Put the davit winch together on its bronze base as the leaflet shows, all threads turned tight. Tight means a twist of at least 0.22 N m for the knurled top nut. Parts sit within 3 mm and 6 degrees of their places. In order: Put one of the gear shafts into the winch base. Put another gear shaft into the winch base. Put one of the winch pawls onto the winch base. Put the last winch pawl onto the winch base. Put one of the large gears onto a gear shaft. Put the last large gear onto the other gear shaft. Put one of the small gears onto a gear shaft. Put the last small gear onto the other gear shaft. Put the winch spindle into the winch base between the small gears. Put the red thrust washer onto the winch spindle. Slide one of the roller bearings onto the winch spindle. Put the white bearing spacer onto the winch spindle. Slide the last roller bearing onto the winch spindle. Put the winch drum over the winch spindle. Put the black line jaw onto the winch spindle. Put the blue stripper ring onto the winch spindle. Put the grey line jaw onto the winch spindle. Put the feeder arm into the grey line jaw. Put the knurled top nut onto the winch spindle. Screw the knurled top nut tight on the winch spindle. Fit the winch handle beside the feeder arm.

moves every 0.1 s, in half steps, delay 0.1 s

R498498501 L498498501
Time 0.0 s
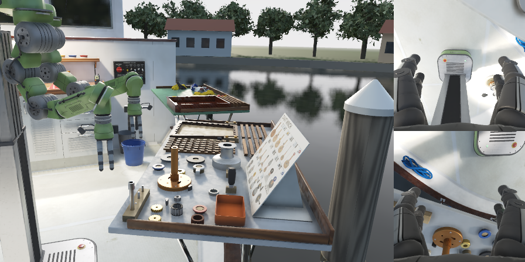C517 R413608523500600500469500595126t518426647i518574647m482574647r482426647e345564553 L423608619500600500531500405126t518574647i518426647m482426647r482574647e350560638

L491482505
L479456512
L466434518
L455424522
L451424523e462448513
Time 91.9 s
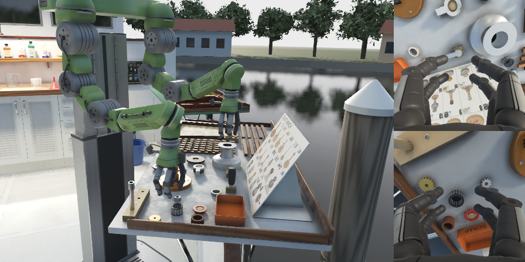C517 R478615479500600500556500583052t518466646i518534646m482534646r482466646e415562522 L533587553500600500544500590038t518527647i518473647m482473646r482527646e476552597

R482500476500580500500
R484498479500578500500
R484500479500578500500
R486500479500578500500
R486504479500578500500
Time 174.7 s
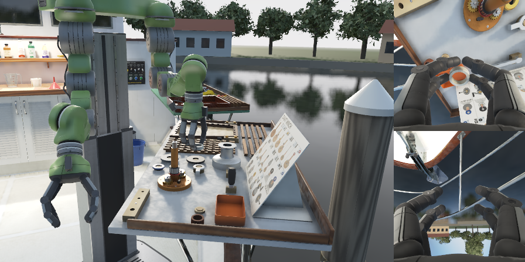C517 R429597404519579441595500531054t518465646i518535647m482535647r482465647e397569513 L492581497501600501544499590001t518511641i518494640m482476646r482525646e468541569

L443502589498498502500e468508586
L459504610
L467504612
Re500498498 L472504605e479522590
L475506593e481520582
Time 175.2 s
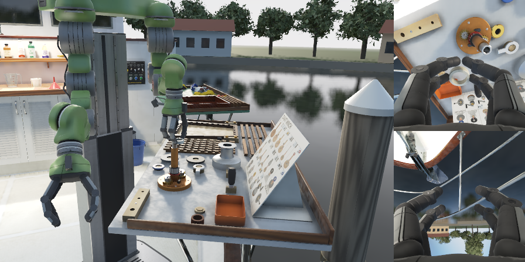C517 R429596405519579441595500532054t518465646i518535647m482535647r482465647e397569513 L479582517501600499544501590001t518511641i518494640m482476646r482525646e462544589

Re500498498 L484514566e487520557
L491520537
L497514516
hold
hold
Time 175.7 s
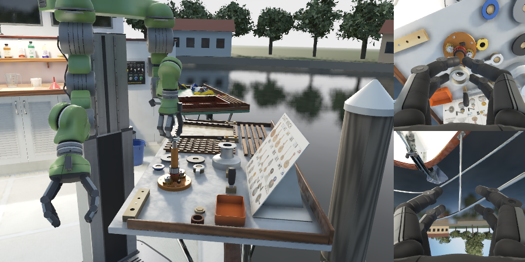C517 R429597405519579441595500531054t518465646i518535647m482535647r482465647e397568513 L475585531500600500544500590001t518511641i518494640m482476646r482525646e459549602

hold
L499500504
hold
L499500504
L501504504
L502514502
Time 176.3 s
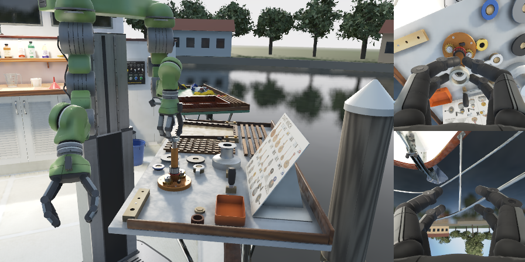C517 R429597405519579441595500531054t518465646i518535647m482535647r482465647e397568513 L475585532500600500544500590001t518511641i518494640m482476646r482525646e459549602

L502532502
L502542502
L499534504e499516508
L499524504e499504508
L499532504
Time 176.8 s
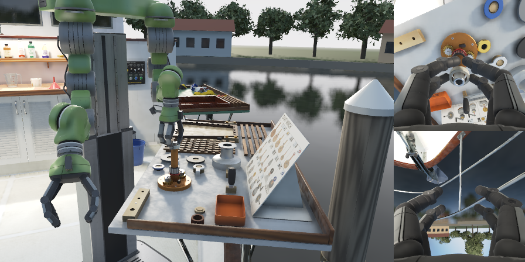C517 R429597405519579441595500531054t518465646i518535647m482535647r482465647e397568513 L475594531500600500544500590001t518511641i518494640m482475646r482525646e458553603

L500546502
L500554502
L499554504
L499554504
L502548502
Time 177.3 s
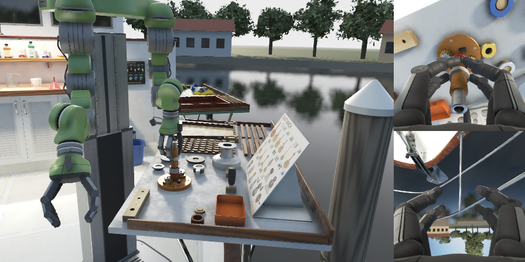C517 R429597405519579441595500531054t518465646i518535647m482535647r482465647e397568513 L475607531500600500544500590001t518511641i518494640m482476646r482525646e458561605

L501532504
L500514502
L499504504
hold
hold
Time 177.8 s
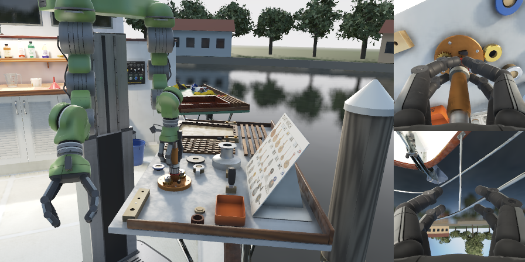C517 R429597405519579441595500531054t518465646i518535647m482535647r482465647e397568513 L475612532500600500544500590001t518511641i518494640m482475646r482525646e458563606

hold
Lt500501501i500499501m500520494r500481494
Lt500508503i500491504m500511497r500489497
Lt500516504i500480506m500499500r500501500
Lt500519504i500476506m500493501r500507501
Li500481503m500492500r500508501
Lm500492501r500507501
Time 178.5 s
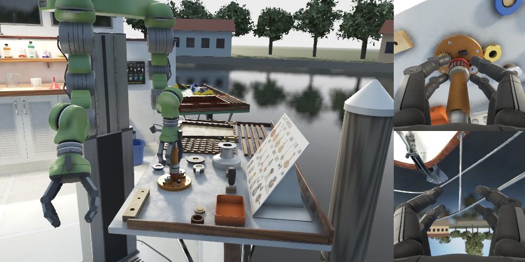C517 R429597405519579441595500531054t518465646i518535647m482535647r482465647e397568513 L475612532500600500544500590038t518528646i518474646m482472646r482528646e458563606

Li500496500m500497500r500503500
hold
L504494499
L516484493
L535478486
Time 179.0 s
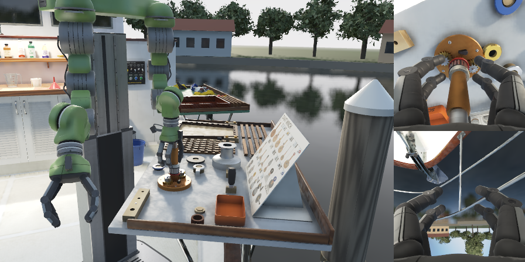C517 R429597405519579441595500531054t518465646i518535647m482535647r482465647e397568513 L476610531500600500544500590048t518532647i518468647m482467647r482533646e458563604

L562484475
L581488478t500499500i500502500m500502500r500499500
L591484503t500495499i500508499m500508499r500492499
L592476531t500499500i500501500m500501500r500499500
L589472549
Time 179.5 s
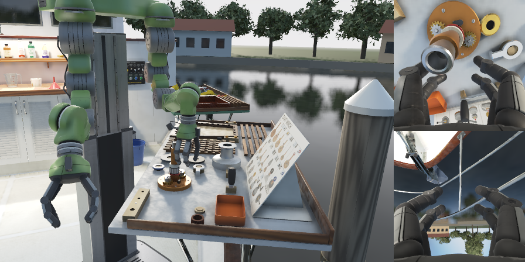C517 R429597404519579441595500531054t518465646i518535647m482535647r482465647e397568513 L494607528499600500544500590042t518530646i518472646m482471646r482529646e463560597

L585470556m500498500
L585470556m500499500r500501500
L586470554
L587472555e525472498
L586472552
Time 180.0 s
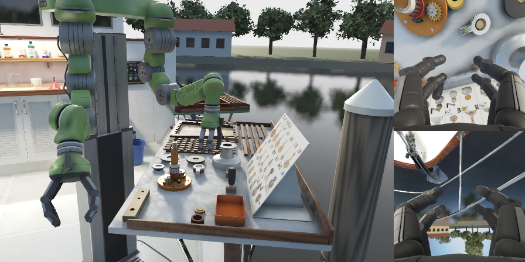C517 R429597405519579441595500531054t518465646i518535647m482535647r482465647e397568513 L519599544499600499544501590045t518531647i518469647m482469646r482531646e469554599

L578474549
L563482542
L539500530
L517512515
L505510505
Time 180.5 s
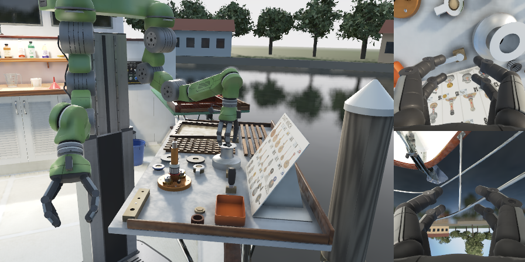C517 R429597405519579441595500531054t518465646i518535647m482535647r482465647e397568513 L533597553499600500544500590045t518531647i518469647m482469646r482531646e474552599

hold
hold
hold
hold
hold
B495505500
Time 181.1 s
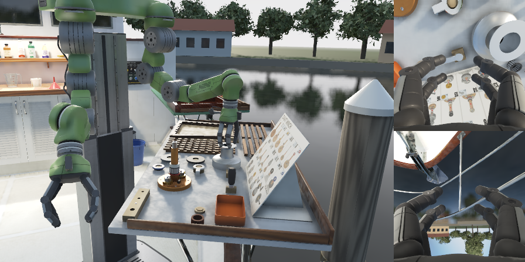C517 R429597405519579441595500531054t518465646i518535647m482535647r482465647e397568513 L533597552500600500544500590045t518531647i518469647m482469646r482531646e474552599

B486514501
B474525501
B465534502
B459540502
B458540503
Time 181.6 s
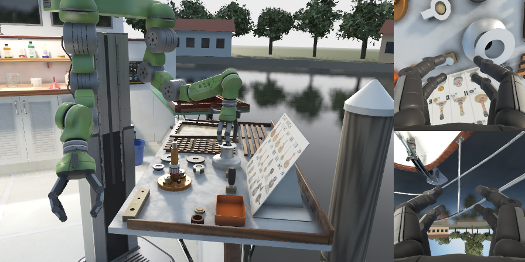C517 R429598416519579442595500532054t518465646i518535647m482535647r482465647e396568527 L533597564500600501543500590045t518531647i518469647m482469646r482531646e472552612

B462537502
B470529502
B482518501
hold
hold
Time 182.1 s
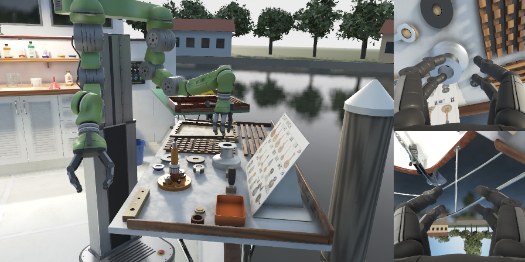C517 R428595444520578441595500532054t518465646i518535647m482535647r482465647e395568550 L531597593500600499543501590045t518531647i518469647m482469646r482531646e471552637

hold
hold
hold
hold
hold
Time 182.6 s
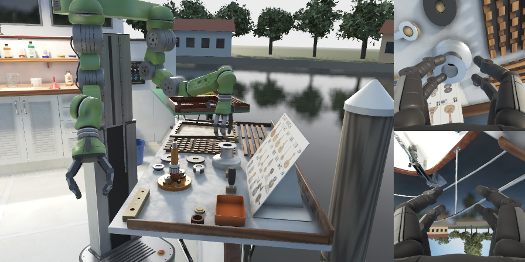C517 R428597441520579442595500532054t518465646i518535647m482535647r482465647e395568550 L531597590500600500543500590045t518531647i518469647m482469646r482531646e471552636

hold
hold
L499500496
L498498500
L515488505500510500500
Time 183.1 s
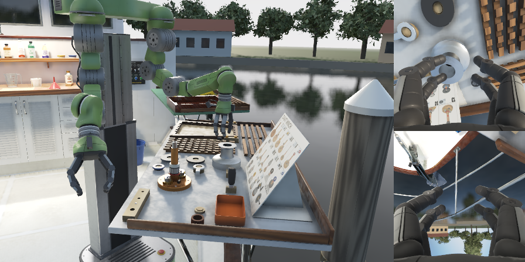C517 R428597442520579442595500532054t518465646i518535647m482535647r482465647e395568550 L531597590500600500543500590045t518531647i518469647m482469646r482531646e471552636

L544480506500524500500
L570490508500536500500
L588510507500544500500
L591534506500548500500
L585552504498550498500
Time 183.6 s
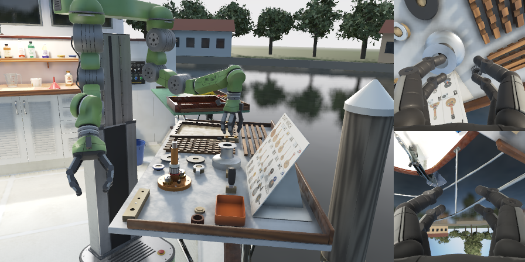C517 R428597442520579442595500532054t518465646i518535647m482535647r482465647e395568550 L546596592499600500566500575045t518531647i518469647m482469646r482531646e484548631

L575564504498550498500
L570568506498550498500
L564566506498546498500
L556560505499542496500
L538548503499530496500
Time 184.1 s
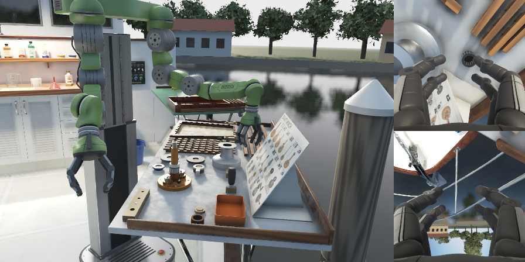C517 R428597442520579442595500532054t518465646i518535647m482535647r482465647e395568550 L565613592499600500591501541046t518531647i518469647m482469646r482531646e498548627

L518536501498516498500
L504522501
L500508502
hold
hold
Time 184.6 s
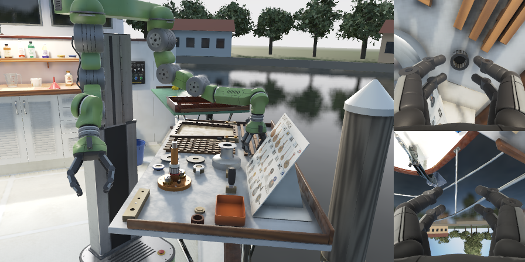C517 R428597442520579442595500532054t518465646i518535647m482535647r482465647e395568550 L569620592500600500595500531046t518531647i518469647m482469646r482531646e500549627

L499516504t500499500i500501500m500501500r500499500
L499532504t500497500i500504500m500503500r500497500
L500536502t500492499i500512498m500511498r500489498
L500528502t500498500i500503500m500503500r500497500
L498524502t500502500i500498500m500498500r500501500
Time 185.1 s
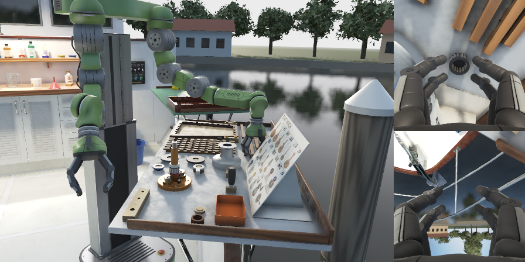C517 R428597442520579442595500532054t518465646i518535647m482535647r482465647e395568550 L569626593500600500595500531034t518526646i518476646m482475646r482525646e501551627

L498520502i500494501m500495501r500505501
L498510502500500498500
hold
hold
Lt500498500i500503500m500502500r500498500
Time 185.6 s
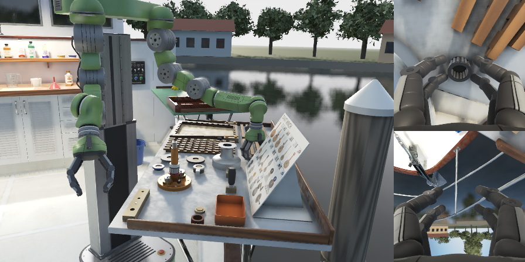C517 R428597442520579442595500532054t518465646i518535647m482535647r482465647e395568550 L569629593500600500595500531042t518529646i518471647m482471646r482529646e501552626

L500498502t500492500i500509500m500508500r500492500
Lt500488500i500512500m500512500r500488500
Lt500488500i500512500m500512500r500488500
Lt500498500i500502500m500502500r500498500
Lt500497498i500507497m500507497r500493497
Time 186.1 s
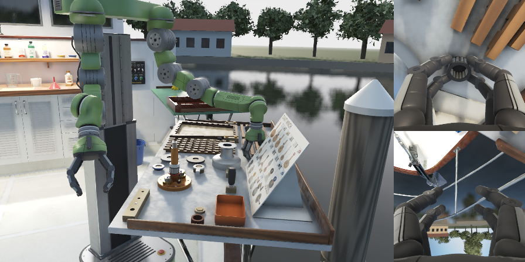C517 R428597442520579442595500532054t518465646i518535647m482535647r482465647e395568550 L569629593500600500595499531022t518519647i518481647m482480647r482520647e501552627

Lt500491495i500516492m500516493r500484493
Lt500485494i500522490m500522490r500477490
L500492502t500487495
L498460502i500519493m500519493r500480492
L498426502
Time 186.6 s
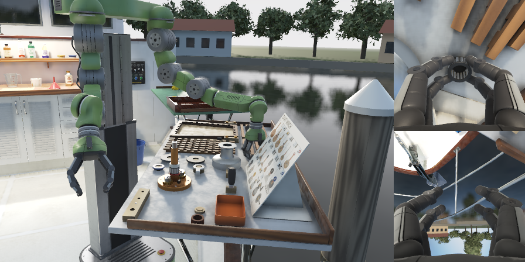C517 R428597442520579442595500532054t518465646i518535647m482535647r482465647e395568550 L569628593500600500595500531018t519517645i518484645m482483645r482518645e501552627

L498398502
L496388501e500456498
L484386501
L464400497
L431434490
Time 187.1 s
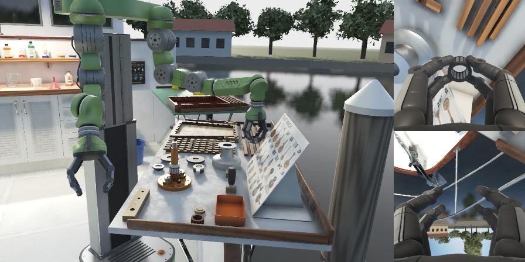C517 R428597442520579442595500532054t518465646i518535647m482535647r482465647e395568550 L567602593501600500595499531018t519517645i518484645m482483645r482518645e498544628

L402468481
L393484463
L399482446
L405482434502498502500
L408484431
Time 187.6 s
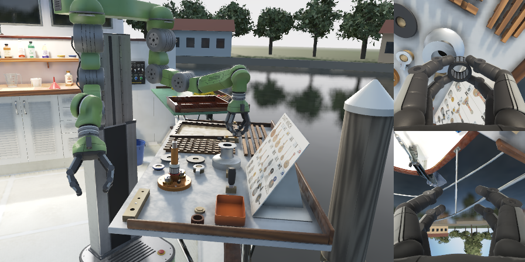C517 R428597442520579442595500532054t518465646i518535647m482535647r482465647e395568550 L542593581501600500595499532018t519517645i518484645m482483645r482518645e481545628

L408482429
L408480429
L408480431e474490479
L409480433e476488475
L410480431e479490471
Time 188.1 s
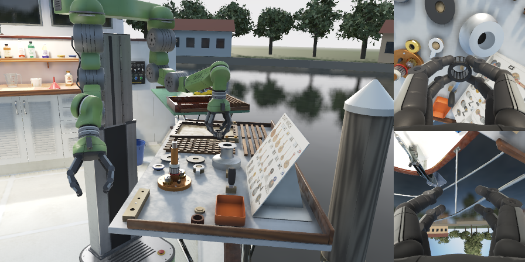C517 R428597442520579442595500532054t518465646i518535647m482535647r482465647e395568550 L518589562501600501595499532018t519517645i518484645m482483645r482518645e473543623

L410480431e480492468
L410480431498500502500e480490466
L409482431
L411480432
L413478432
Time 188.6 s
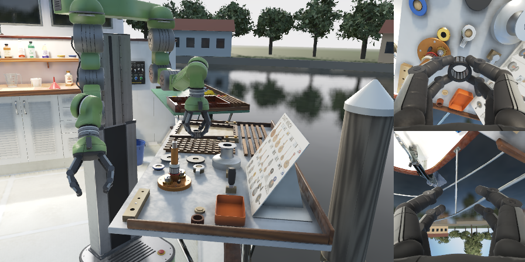C517 R428597442520579442595500532054t518465646i518535647m482535647r482465647e395568550 L497585545501600501595499532018t519517645i518484645m482483645r482518645e469542615

L417480437500498502500
L423484444
L446496461
L469510480
L489510496t499488495i501518492m501518492r501480491
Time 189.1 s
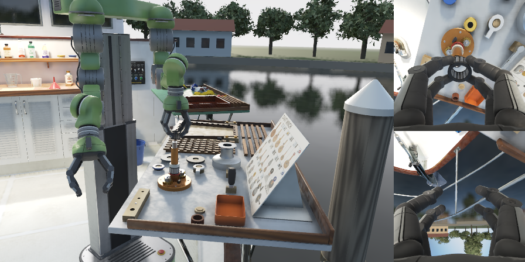C517 R428597442520579442595500532054t518465646i518535647m482535647r482465647e395568550 L479583530500600501594499533018t519517645i518484645m482483645r482518645e463539603

Li501518492m501518492r501480491
Li501518492m501518492r501480491
Li501518492m501518492r501480492
L500500502498500500500i501518492m501518492r501480492
L502504502i501518492m501518492r501480492
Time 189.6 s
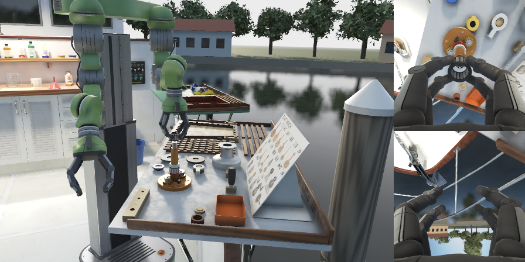C517 R428597442520579442595500532054t518465646i518535647m482535647r482465647e395568550 L479583530500600500594500533018t519517645i518484645m482483645r482518645e463540603

L503510505i501518492m501518492r501480492
L503528505i502518492m502518492r501480492
L501542504i502518492m502518492r502480492
L499536504i502518493m502518493r502480492
L500522502i502518493m502518493r502480492
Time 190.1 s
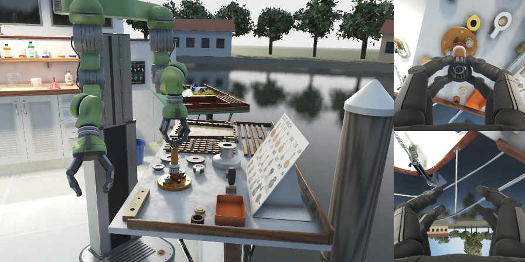C517 R428597442520579442595500532054t518465646i518535647m482535647r482465647e395568550 L479591530500600500594500533018t519517645i518484645m482483645r482518645e463544604

L500526502i502518492m502518492r502480492
L499538504i502518492m502518492r502480492
L499546504i502518492m502518492r502480492
L501546504i502518492m502518492r502480492
L501546504i502518492m502518492r502480492
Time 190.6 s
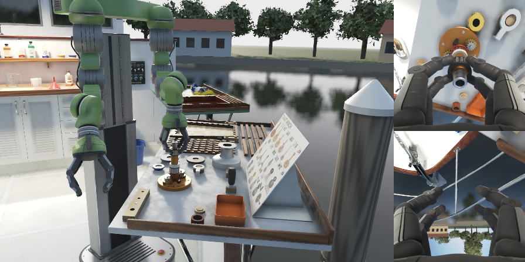C517 R428597442520579442595500532054t518465646i518535647m482535647r482465647e395568550 L479601530500600500594500533017t519517645i518484645m482483645r482518645e463550604

L501544504i502518492m502518492r502480492
L499532504i502518493m502518492r502480492
L501516504i502518493m502518492r502480492
Li502518492m502518492r502480492
Li502518492m502518492r502480492
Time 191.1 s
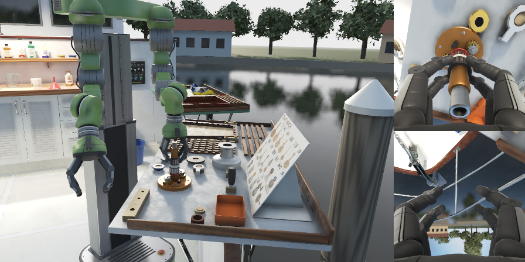C517 R428597442520579442595500532054t518465646i518535647m482535647r482465647e395568550 L479608530500600500594500533017t519517645i518484645m482483645r482518645e463553605

Li502518492m502519492r502480492
Li502518492m502519492r502480492
L499500504t499491497i502514495m502514495r502485495
Lt500497499i501505499m501505499r501495499
Lt500501500i500499500m500499500r500501500
Lt500501500i500499500m500499500
Lt500502500i500499500m500498500r500501500
Lt500502500i500498500m500498500r500502500
Lt500506500i500493500m500494500r500506500
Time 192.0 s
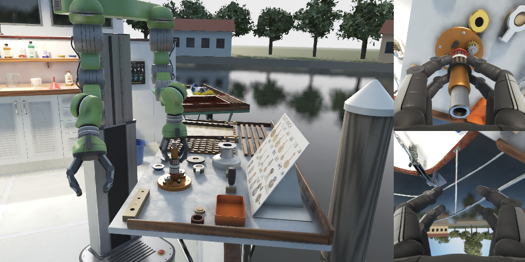C517 R428597442520579442595500532054t518465646i518535647m482535647r482465647e395568550 L479608530500600500594500533022t519519645i518481646m482480646r482520646e463553605

Lt499509500i500489500m500490500r500510500
Lt499508501m500492501
Li500495501r500505501
L499494504
L498480512
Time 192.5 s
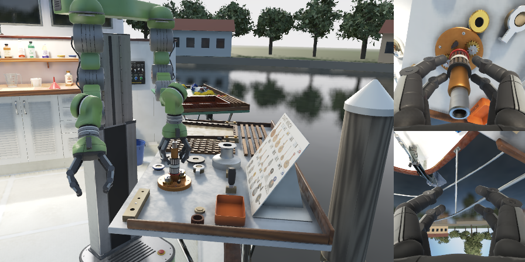C517 R428597442520579442595500532054t518465646i518535647m482535647r482465647e395568550 L479608530500600500594500533042t518529646i518471646m482471647r482529646e463553605

L493464523t500503500i500497500m500497500r500502500
L491456545t500509500i500492500m500491500r500508500
L495460568t500514500i500486500m500486500r500513500
L522474586t500517500i500483500m500483500r500517500
L551490594t500517500i500483500m500483500r500517500e507498569
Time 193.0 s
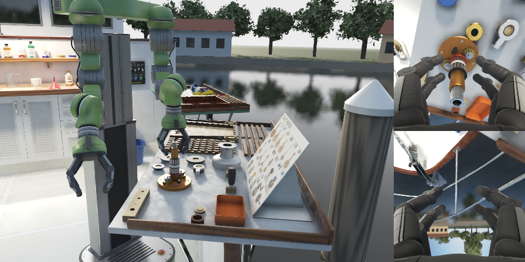C517 R428597442520579442595500532054t518465646i518535647m482535647r482465647e395568550 L478599540500600499594500533063t518540647i518461647m482461647r482539647e461553617

L574500588502502500500t500511500
L587500578
L595500567
L600500560
L603500559r500501500
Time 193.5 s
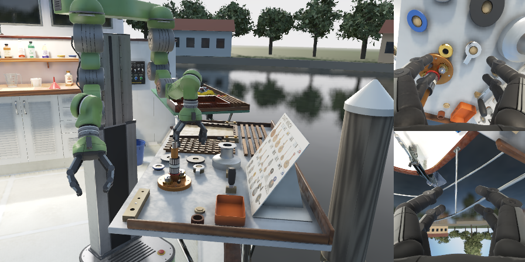C517 R428597442520579442595500533054t518465646i518535647m482535647r482465647e395568550 L496599559500600499595500532090t518553647i518447647m482447647r482553647e464552627

L603500559
L602500561502502498500
L601498558
L597498556
L586502549
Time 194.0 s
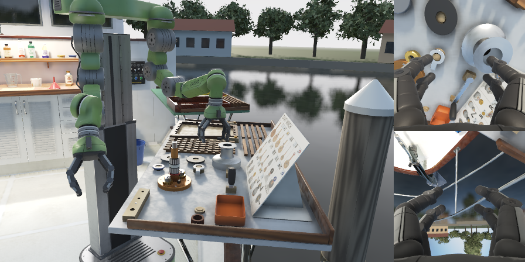C517 R428597442520579442595500532054t518465646i518535647m482535647r482465647e395568550 L524599575499600500595500531090t518553647i518447647m482447647r482553647e473550630

L558512536
L529520518
L509514508
hold
hold
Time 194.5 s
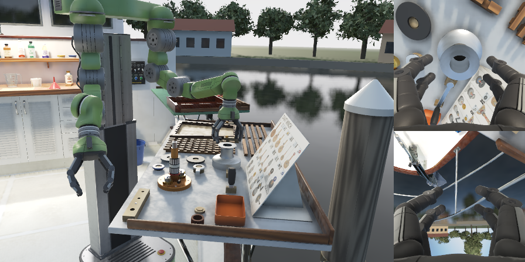C517 R428597442520579442595500532054t518465646i518535647m482535647r482465647e395568550 L535602581500600501595500531090t518553647i518447647m482447647r482553647e477551630

hold
L500520500498500500500t500498500i500501500m500501500r500498500
L500538498t500495500i500506500m500506500r500494500
L500544498t500499500i500501500m500501500r500499500
L500538498t500495500i500507500m500507500r500493500e500508500
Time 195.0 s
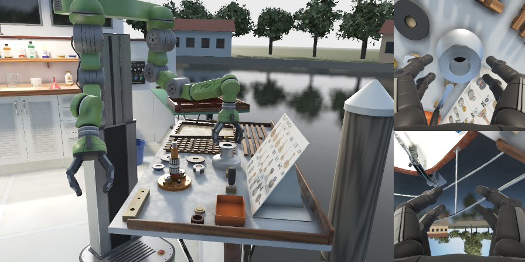C517 R428597442520579442595500532054t518465646i518535647m482535647r482465647e395568550 L535607581500600500595500531085t518550647i518450647m482450647r482550647e477554630

L500532500t500501500i500498500m500498500r500502500
L498524502
L498512502t500503500
hold
hold
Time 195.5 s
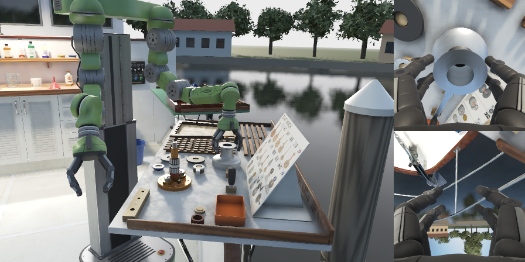C517 R428597442520579442595500532054t518465646i518535647m482535647r482465647e395568550 L535613580500600500595500531086t518551647i518449647m482449647r482551647e476555630

Lt500495500i500501500m500502500r500498500
Lt500490500i500507500m500507500r500492500
Lt500487500i500511500m500511500r500489500
Lt500491500i500511500m500511500r500489500
Li500511500m500511500r500488500
Lt500509500i500512500m500512500r500488500
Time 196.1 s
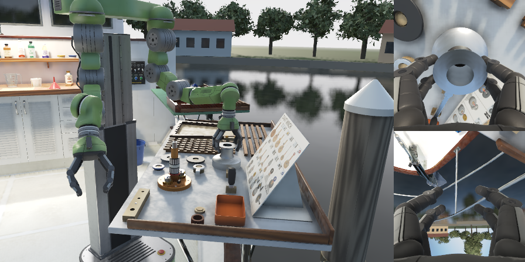C517 R428597442520579442595500532054t518465646i518535647m482535647r482465647e395568550 L535613580500600500595500531065t518540647i518459647m482459647r482541647e476555630

Li500512500m500512500r500488500
Lt500497499i500503499m500503499r500497499
Lt500482498i500512496m500512496r500487496
Lt500472495i500526491m500525491r500473491
Lt500471493i500536486m500535486r500463486
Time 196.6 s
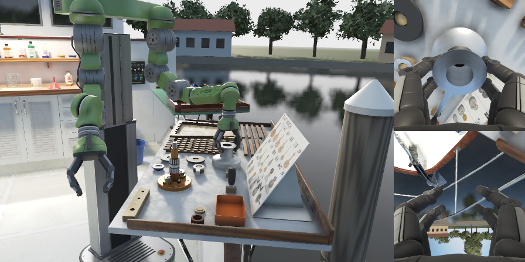C517 R428597442520579442595500532054t518465646i518535647m482535647r482465647e395568550 L535613580500600500595500531054t518539646i518469646m482470646r482531646e476555630

Lr500466487
L500492502t500477494m500535486r500468488
L496460499r500469488
L489424492
L467408471
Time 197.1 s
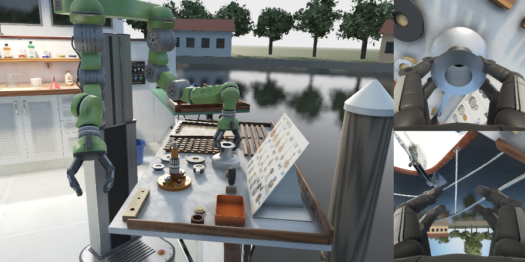C517 R428597442520579442595500532054t518465646i518535647m482535647r482465647e395568550 L535609580500600500595500531046t519533645i518471645m482471645r482527645e476553630

L440412452
L424418438
L423424434
L423428434
L423428434
